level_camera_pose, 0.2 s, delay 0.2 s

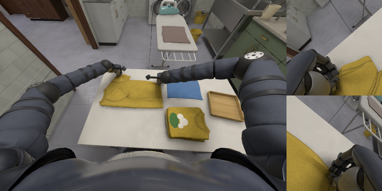R 119 577 481, 0 100 4, 5 -4 100, 0, tips 17 45 120, 21 60 124, 4 60 123, -12 59 122, -28 61 109. L -194 577 570, 0 100 4, -14 4 -99, 0, tips 17 -47 119, 21 -62 123, 4 -61 123, -13 -64 122, -28 -66 110. Base. Head 0 57. Camera 591, 0 84 54, 100 0 0
R530644370500600504505496600000t500500500i500500500m500500500r500500500l500500500 L451644393500600504486504401000t500500500i500500500m500500500r500500500l500500500 B500500500 E500500

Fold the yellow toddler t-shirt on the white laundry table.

Rt500502500i499493499m500498500r500497500l500498500 L451644392t500492497i500507498m500505499r500504500l500504500 E499500
